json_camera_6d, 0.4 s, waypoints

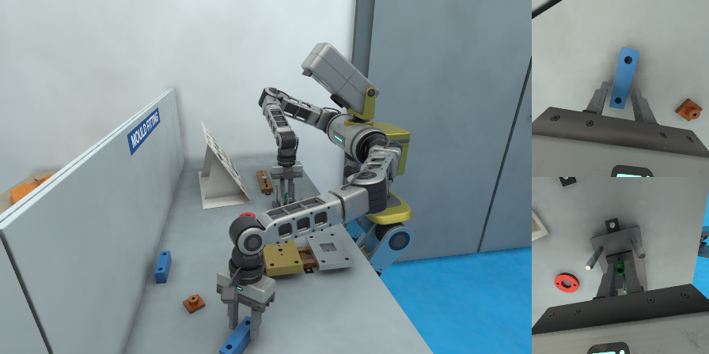R 77 64 1158, 2 92 38, 99 -7 11, 16. L -46 312 641, -5 97 25, -86 -17 47, 42. Base. Camera 568, -3 -92 -38
{"right": {"position": [0.077, 0.064, 1.158], "rotation": [-0.128, -0.378, 0.917, 0.991, -0.071, 0.109], "gripper": 0.016}, "left": {"position": [-0.046, 0.312, 0.641], "rotation": [-0.502, 0.195, -0.843, -0.863, -0.173, 0.475], "gripper": 0.042}, "base": [0.000, 0.000, 0.000]}

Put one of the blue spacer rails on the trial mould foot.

{"right": {"position": [0.078, 0.080, 1.165], "rotation": [-0.136, -0.374, 0.918, 0.990, -0.079, 0.115], "gripper": 0.000}, "left": {"position": [-0.045, 0.319, 0.644], "rotation": [-0.498, 0.193, -0.846, -0.866, -0.165, 0.472], "gripper": 0.002}, "base": [-0.001, 0.000, 0.000]}
